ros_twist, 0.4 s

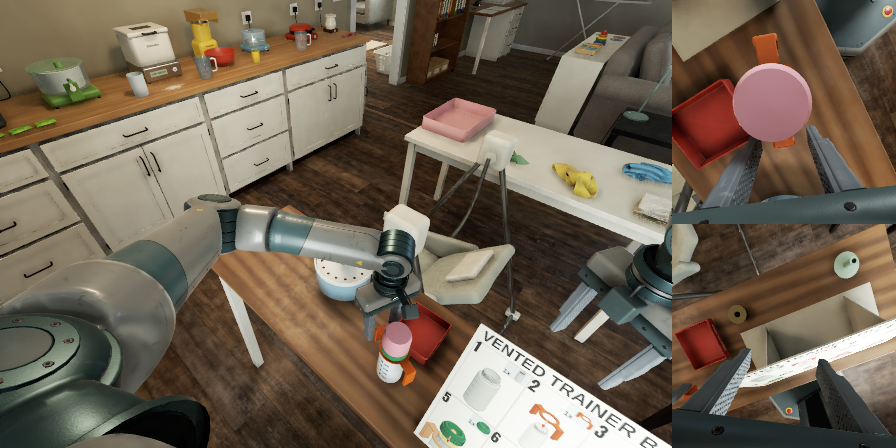R 524 -161 328, 0 0 -100, -67 -74 0, 82. L 517 158 115, 0 0 -100, -84 55 0, 56. Base. Camera 128 43 807, 63 38 -68, 52 -85 0

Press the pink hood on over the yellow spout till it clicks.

right_twist: {linear: {x: 0.000, y: 0.000, z: 0.000}, angular: {x: 0.00, y: 0.00, z: 0.00}}
right_gripper: {position: 0.082}
left_twist: {linear: {x: -0.001, y: 0.001, z: 0.042}, angular: {x: 0.00, y: 0.00, z: 0.00}}
left_gripper: {position: 0.056}
cmd_vel: {linear: {x: 0.000, y: 0.000}, angular: {z: 0.000}}
